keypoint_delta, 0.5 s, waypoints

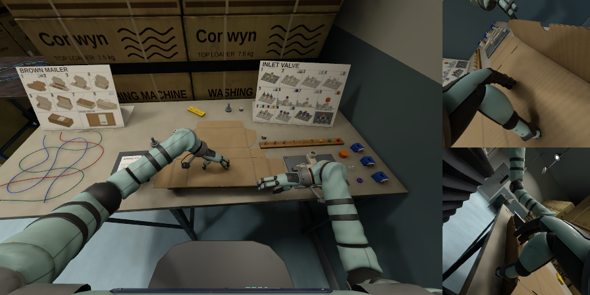R 168 544 251, -53 85 1, -85 -53 2, 60, tips 13 3 104, 18 75 105, 4 76 106. L -25 588 370, 2 100 1, -100 2 -2, 81, tips 13 8 103, 18 -89 104, 3 -90 105. Base. Head 0 49. Camera 1481, 0 77 64, 100 0 0

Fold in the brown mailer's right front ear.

R475481563505503499498498500t500500500i500500500m500500500 L501510500505498499484503497t498497501m502507503 B500500500
